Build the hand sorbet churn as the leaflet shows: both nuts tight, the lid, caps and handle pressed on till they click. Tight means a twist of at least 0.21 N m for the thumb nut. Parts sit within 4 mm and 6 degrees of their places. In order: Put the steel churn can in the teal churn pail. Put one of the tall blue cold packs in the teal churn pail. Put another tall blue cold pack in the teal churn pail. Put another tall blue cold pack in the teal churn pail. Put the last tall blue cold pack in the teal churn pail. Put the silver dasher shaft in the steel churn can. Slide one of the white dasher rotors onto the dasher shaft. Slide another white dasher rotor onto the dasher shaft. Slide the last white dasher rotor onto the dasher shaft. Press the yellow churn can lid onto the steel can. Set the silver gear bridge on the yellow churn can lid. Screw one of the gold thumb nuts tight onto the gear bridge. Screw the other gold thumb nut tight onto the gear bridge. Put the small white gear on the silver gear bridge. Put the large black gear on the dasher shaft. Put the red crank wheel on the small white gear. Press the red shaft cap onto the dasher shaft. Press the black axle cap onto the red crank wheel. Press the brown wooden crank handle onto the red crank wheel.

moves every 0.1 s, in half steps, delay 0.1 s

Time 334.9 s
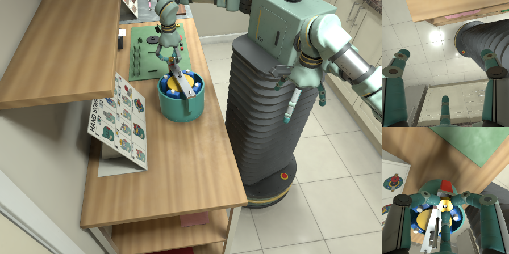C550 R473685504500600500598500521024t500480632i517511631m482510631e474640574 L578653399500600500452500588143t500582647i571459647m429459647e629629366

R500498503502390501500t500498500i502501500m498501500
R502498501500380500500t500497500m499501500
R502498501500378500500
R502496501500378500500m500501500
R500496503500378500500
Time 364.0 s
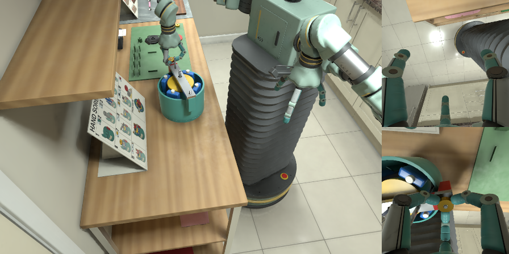C550 R473686504500600500548500587023t500481631i518508631m483510631e474633574 L578653399500600500452500588143t500582647i571459647m429459647e629629366

R500496503500622500500t500506496i490497494m509494494
R502496501500622500500t500505497i491499495m508494495
R502496501500616500500i490499496m508493495e495532494
R503496502500582500500t500506497i488500495m508491494
R502496501500544500500t500507497i486500494m508489493
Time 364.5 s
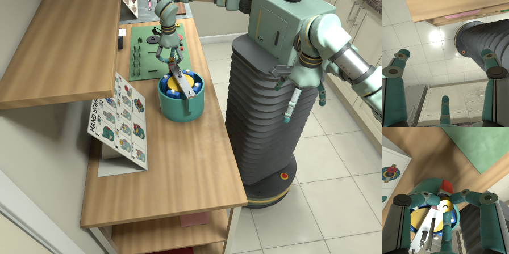C550 R474686504500600500598500521023t500480631i518508631m486513631e474639574 L578652399500600500452500588143t500582647i571459647m429459647e629629366

R500496503t500508496i488498494m506488493
Rt500507496i489498494
Ri490499495m504487494
R500496503500494500500t500505498i493499497m505494496
R500496503500460500500t500502499i497499499m501497499
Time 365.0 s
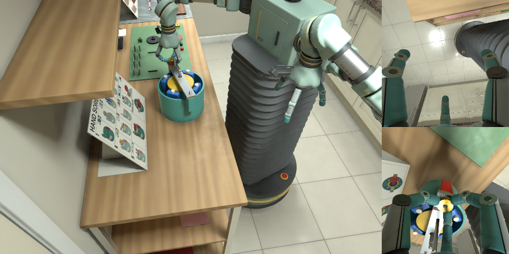C550 R474686504500600500599500515023t500480631i517509631m486513631e474639574 L578652399500600500452500588143t500582647i571459647m429459647e629629366

R500496503500422500500t500499500i501500500m499500500
R500496503500392500500t500498500i502500500m498501500
R500498503499382502500t500498500i502500500
R499498502498378499500
R502498501498378499500
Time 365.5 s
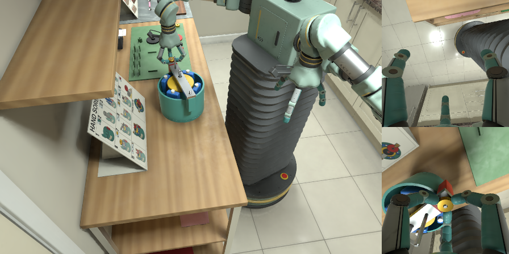C550 R473686504500600500570500572028t500478632i519510631m483515631e474635574 L578652399500600500452500588143t500582647i571459647m429459647e629629366

R500496503500378500500
R500496503500386500500t500504501i497500501m497497501
R500498503500420500500t500505501i497499501
R502498501500458500500t500500501i497499501
Ri496498501
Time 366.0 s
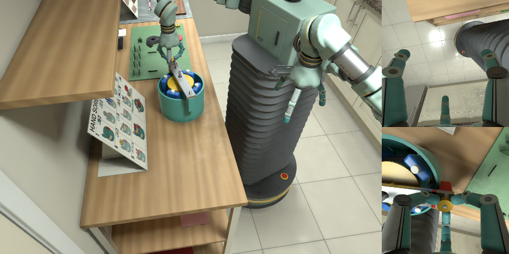C550 R473686504500600500496500600026t500479633i517510632m480512632e475630574 L578653399500600500452500588143t500582647i571459647m429459647e629629366

Rt500504498i496498498m504497498
Rt500513493i486492490m514491491
Rt500518488i480489482m521488484
Rt500518488i479488481m522487483
Rt500519486i477487479m523487480
